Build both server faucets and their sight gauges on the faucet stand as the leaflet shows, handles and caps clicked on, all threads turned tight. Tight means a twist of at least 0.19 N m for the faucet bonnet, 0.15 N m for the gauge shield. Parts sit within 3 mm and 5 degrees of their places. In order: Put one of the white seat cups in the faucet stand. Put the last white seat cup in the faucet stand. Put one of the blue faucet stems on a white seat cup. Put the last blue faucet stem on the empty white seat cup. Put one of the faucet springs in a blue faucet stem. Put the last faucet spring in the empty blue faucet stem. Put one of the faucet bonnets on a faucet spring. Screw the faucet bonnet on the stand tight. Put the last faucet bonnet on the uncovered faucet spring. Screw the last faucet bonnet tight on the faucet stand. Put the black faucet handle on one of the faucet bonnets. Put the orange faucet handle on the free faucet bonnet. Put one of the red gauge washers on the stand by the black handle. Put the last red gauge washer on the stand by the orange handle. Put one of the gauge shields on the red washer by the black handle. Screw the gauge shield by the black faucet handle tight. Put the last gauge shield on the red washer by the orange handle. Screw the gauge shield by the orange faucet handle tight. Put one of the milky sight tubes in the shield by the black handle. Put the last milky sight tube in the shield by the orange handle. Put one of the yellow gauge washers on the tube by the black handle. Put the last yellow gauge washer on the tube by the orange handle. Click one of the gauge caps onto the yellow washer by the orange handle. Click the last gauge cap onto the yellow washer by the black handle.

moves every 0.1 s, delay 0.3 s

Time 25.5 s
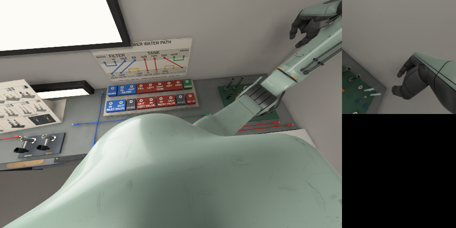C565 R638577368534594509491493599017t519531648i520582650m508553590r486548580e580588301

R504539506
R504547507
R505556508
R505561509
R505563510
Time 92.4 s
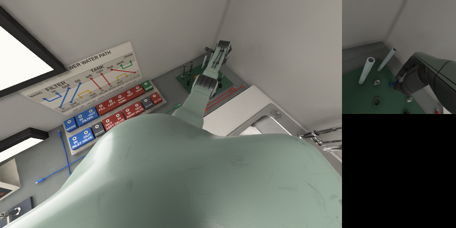C565 R597668429500600500564500577000t520543649i522569650m508553590r487549580e541604327

Rt501504498i501495497m500500496r500500497
Rt501505498r500500496
Rt501508498i501494498m500500496
Rm500500496r500500497
Ri501493499m500500496r500500497
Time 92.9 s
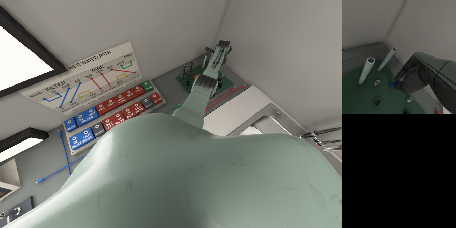C565 R596668429500600500564500577000t519544648i522566650m508553587r487549578e541604327

R500499500t501504499i501494499m500500497r500501497
R500496500
R500493500t501505499
R500491500
R498489499
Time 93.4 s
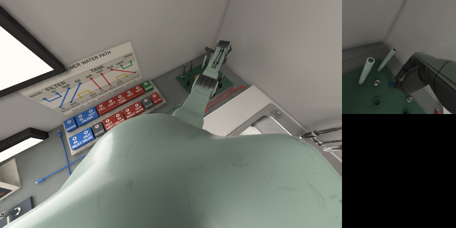C565 R597668429500600500564500577000t519544649i522566651m508553582r487549573e541604327

R491489496500499499500
R484490492501498499500
R479492489501498500500
R474492487501497500500
R471492485501497499500
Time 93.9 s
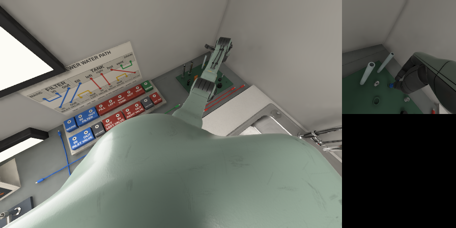C565 R594663428501600500563499577000t519544649i522566651m508553581r487550572e540607326

R469493483501497499500i500494498m500500501
R464492481501496500500t501506499i500493498m500500501
R459491479501496500500i501493498m500500499
R455490477501495499500t501507498r500501499
R450489475502494499500
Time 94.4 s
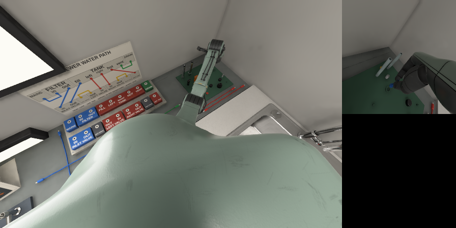C565 R579658420502600504559496581000t519544649i522566651m508553582r487550572e531625317

R447488473502495499500
R445488472502495499500
R444487471502494499500
R444487471502493500500
R443488471501494500500
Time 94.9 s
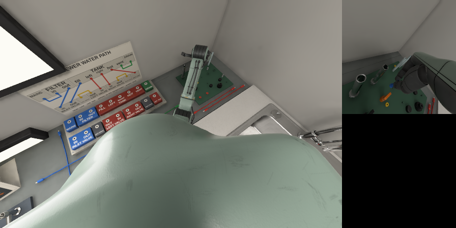C565 R553652407505599509551490585000t519544649i522566651m508553581r487550572e518640304

R443488470501494499500
R443488470502494499500
R443489469502494499500
R444489469502493499500
R445489469502493499500
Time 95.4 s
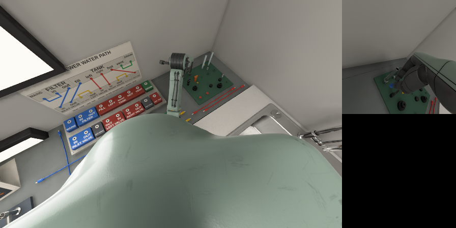C565 R522644392506599515541484590000t519544649i522566651m508553581r487551572e505650292

R445491468502494499500
R444491466502494499500
R444492466502493499500
R445493465502492500500
R446493465501492500500
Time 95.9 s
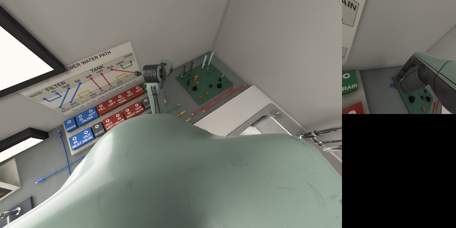C565 R491638375507597521530477593000t519544649i522566651m508553581r487551572e494655280

R447493465500492500500
R447494464499491501500
R447496463499491501500
R447496462499491500500
R448497461499490500500
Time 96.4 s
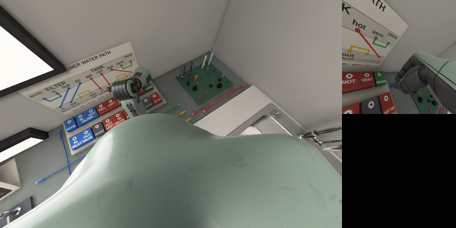C565 R462634356505596526516474595000t519544649i522566651m508553581r487551572e485657270

R453498465500491501500
R472499479500495501500
hold
hold
Rt502505499i501495498
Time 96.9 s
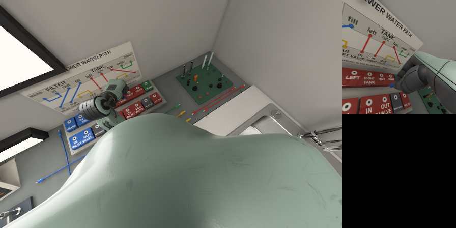C565 R435632337501596527501473596000t519544649i522566651m508553581r487551572e477657264

Rr500499501
Rm500500501
R499500500
R499500500
R499500500
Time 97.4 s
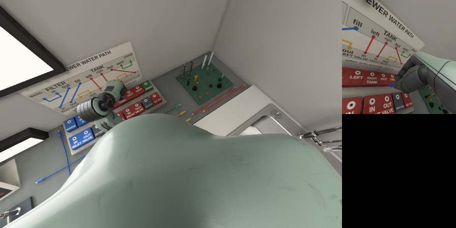C565 R434632336500596526500474596000t520544649i522566651m508553581r487550572e476657263

hold
hold
R479499483500496500500
R458499466500492500500
R450499458500491500500
R450500456500491500500
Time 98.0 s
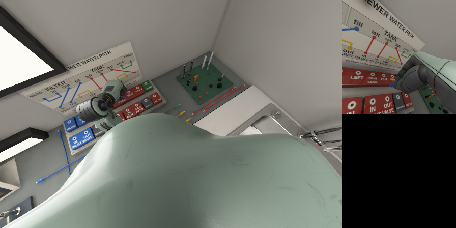C565 R434632336500596526500474596000t520544649i522566651m508553582r487550572e476657263

R453501456500490500500
R455501456499490500500t501506498i500494498
R455500455499490501500i500493498
R455501454499490501500m500500499r500500499
R456501453500490501500i501493498
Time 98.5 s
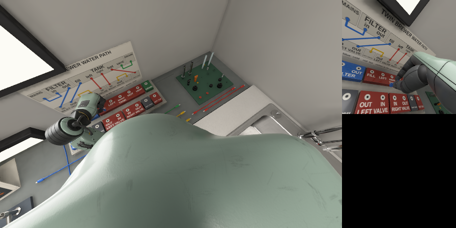C565 R409632315497596527484473595000t520544649i522566651m508553582r487550572e467655256

R458501452500491500500r500501499
R459501450498491500500
R460501450498491500500
R461502450498492499500
R462502449497492499500
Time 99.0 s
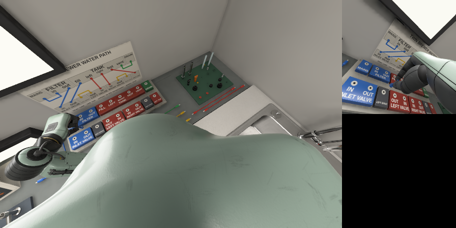C565 R384633290492596526468473591000t520544649i522566651m508553581r487550572e457652247

R463502448496492499500
R465502447497493499500
R466501446497493499500
R467501445497492499500
R468502444497492499500
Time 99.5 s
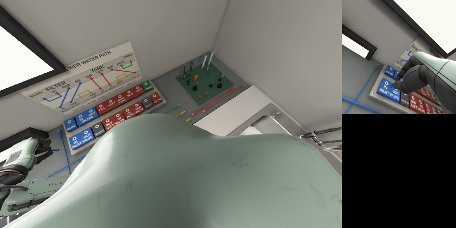C565 R362634262491597521454477586000t520544649i522566651m508553581r487550571e446645236

R469503444497492500500
R470502444497492500500
R470502443497493499500
R470502444497493499500
R470503445496492499500
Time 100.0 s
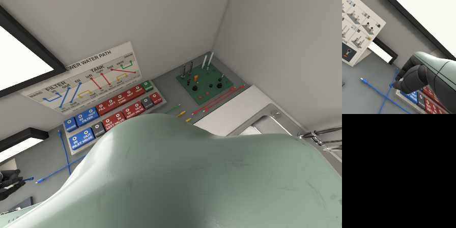C565 R344635231491598516442482580000t520544649i522566651m508553581r487550571e435636223

R472502449496493499500
R475502453497493500500
R478504458497493500500
R480508464497494499500
R485515475496496498500
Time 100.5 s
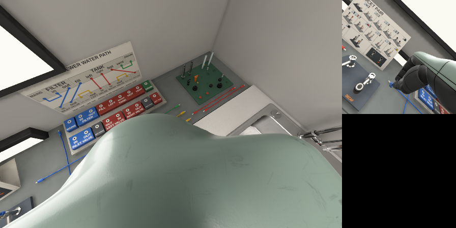C565 R328636201493599511432487572000t520544649i522566651m508553581r487550571e426620210

R491522485496499498500
R495522494497500498500
R498518499497500499500
R499510501
Rt500505499i501494499
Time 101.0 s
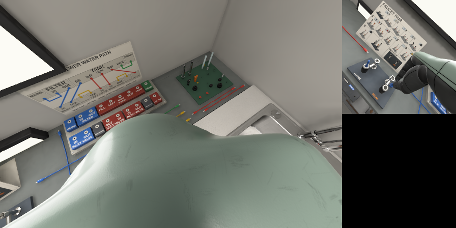C565 R319643184496600505426493567000t520544649i522566651m508553581r487550571e420608203

Rr500499501
Ri501494498m500500501
hold
R501500500
R500501501
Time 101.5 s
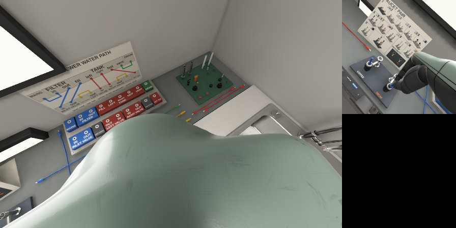C565 R318648183497600503426496567000t519544649i522566651m508553581r487550571e420608204

R499503502500499501500
R499504502500499502500
R500505501
R500504500t502508498i500499499r500500501
R500505500
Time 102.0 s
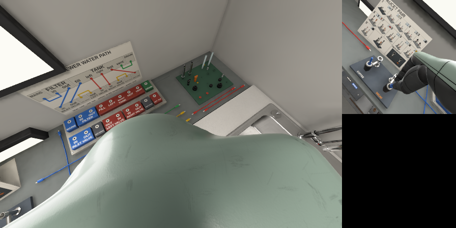C565 R318649184496600503426495567000t519542650i522562650m508553582r487549572e420609204

R500506500
R500506501
R500505501
R500505500
R500504500
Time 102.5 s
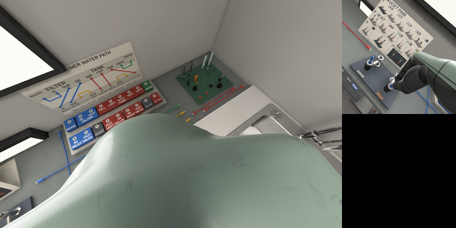C565 R317652184495600503425494566000t519542650i522563650m508553582r487549573e421611205

R501502500
hold
hold
hold
hold
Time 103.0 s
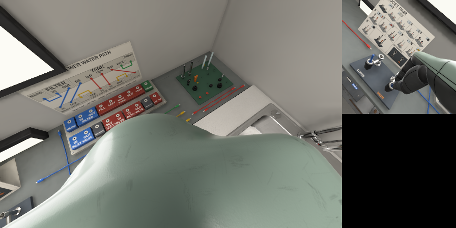C565 R317654184495600503426494566000t519542650i522563650m508553582r487549573e421611205

Rt501505499i500499500
Rt500501500i500501500
Rt500499500
Rt500499500
Rt500499500i499502501
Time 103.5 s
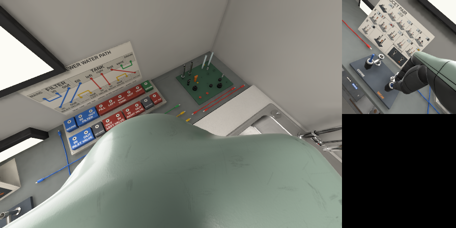C565 R318654184495600503425494566000t519542650i522563651m508553582r487549573e421611205

Ri499504501
Rt501497499i499508501
Ri499509500m500500504r500499503
Rt500499499i499506500m500500506r500499505
Rt500503499m500500506r500499505
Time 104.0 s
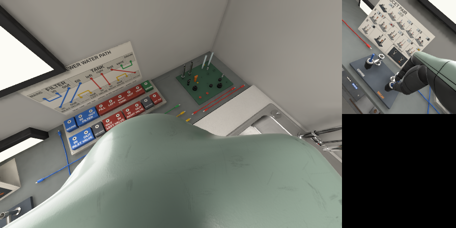C565 R318654184495600503425495566001t519539650i522564651m508553582r487549573e422612205

R500497500t500504500m500500503
R500491500t500504500i500499500m500500502r500500502
R500486500t500503500i500499499
R500484500
R500488500
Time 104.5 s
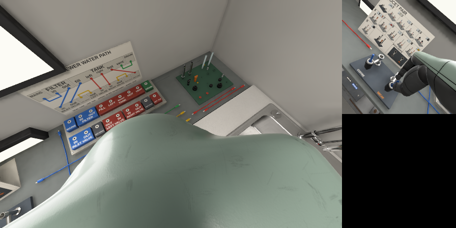C565 R318653184495600503425494566003t519540649i521571651m508553588r487548579e422611205

R500494500
hold
hold
hold
hold
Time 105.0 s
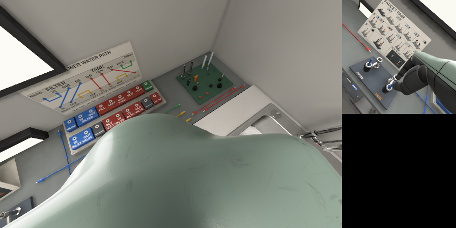C565 R317648184495600503425494566001t519542649i521570650m508553589r487548580e421610204

hold
R501500501
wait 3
R507496510500502501500t500497500i500504500
R516493522501504501500t500493500i499507500
R523495533503506501500i499507500
R528498540503507502500
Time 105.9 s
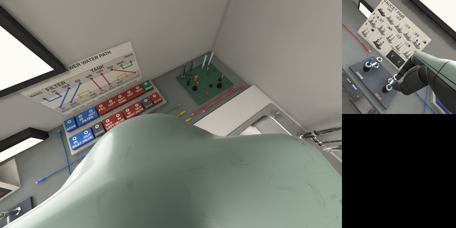C565 R318648184495600503425494566001t519542649i521570650m508553589r487548580e421610205

R532499546504508502500
R535499551505509502500
R538499555505509502500
R542499561505510502500
R546498564505511502500
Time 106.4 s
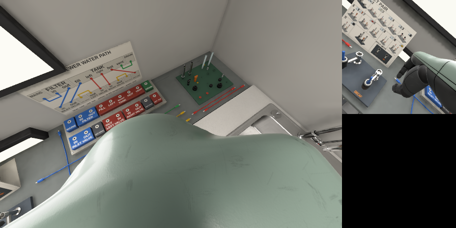C565 R330645203491599508434489574011t519535649i521578650m508553589r487548580e430626212

R548499567506512502500
R548499569506513502500
R548498569506513502500
R549499569506513502500
R550499569506512502500
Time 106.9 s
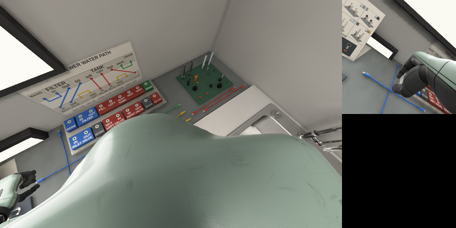C565 R354644236488598518450479584011t519535649i521578650m508553589r487548580e446644226

R551499568507512502500
R552500566507513502500
R553501565506513503500
R554502564506512503500
R556502563507512502500
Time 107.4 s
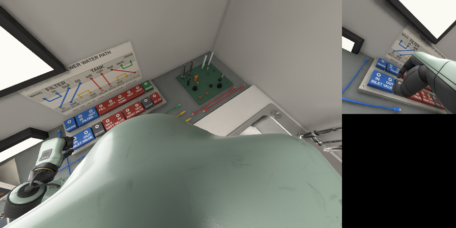C565 R381643273488595529471468590011t519535649i521578650m508553589r487548580e465655240

R556502559507512502500
R554503555506511503500
R549503549504510503500
R546503544502510502500
R543503541500509502500
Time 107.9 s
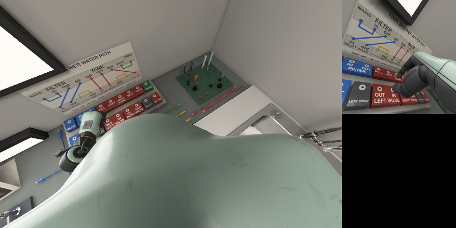C565 R411644308491591541493458591011t519535649i521578650m508553589r487548580e488661247

R541503538499508502500
R540503536499508502500
R539503535498507501500
R539503534498507501500
R539504533498507502500
